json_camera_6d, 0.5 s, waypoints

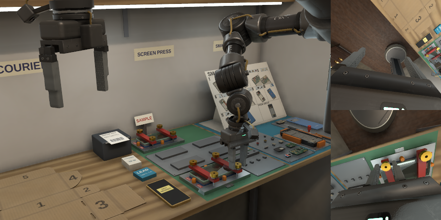R 233 174 1070, 3 96 29, -86 17 -48, 35. L -146 -32 576, 3 96 29, 44 -27 85, 110. Base. Camera 1391, -3 -96 -29
{"right": {"position": [0.233, 0.174, 1.070], "rotation": [0.505, 0.237, -0.830, -0.862, 0.172, -0.476], "gripper": 0.035}, "left": {"position": [-0.146, -0.032, 0.576], "rotation": [-0.896, -0.104, 0.431, 0.443, -0.273, 0.854], "gripper": 0.110}, "base": [0.000, 0.000, 0.000]}

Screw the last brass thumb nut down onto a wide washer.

{"right": {"position": [0.234, 0.174, 1.070], "rotation": [0.702, 0.187, -0.687, -0.711, 0.225, -0.666], "gripper": 0.018}, "left": {"position": [-0.147, -0.032, 0.575], "rotation": [-0.896, -0.104, 0.431, 0.443, -0.273, 0.854], "gripper": 0.110}, "base": [0.000, 0.000, 0.000]}
